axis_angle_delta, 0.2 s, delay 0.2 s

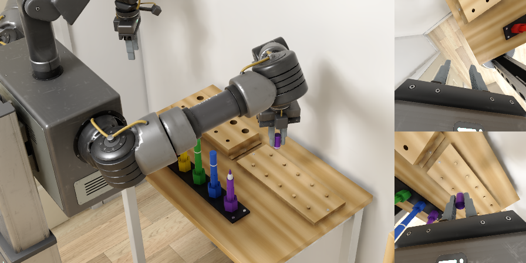R 589 -174 129, 1 0 -100, 88 -48 1, 19. L 451 336 231, 1 0 -100, -68 -73 0, 45. Base. Camera -373 -1194 1316, 44 64 -64, 80 -59 -5

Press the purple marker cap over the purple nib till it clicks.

right position: -8.5 -1.2 6.1; rotation: 0.10 0.99 0.09 0.5; gripper: 0.9
left position: 0.0 0.0 0.0; rotation: 0.56 -0.82 0.07 0.1
base: 0.0 0.0 0.0
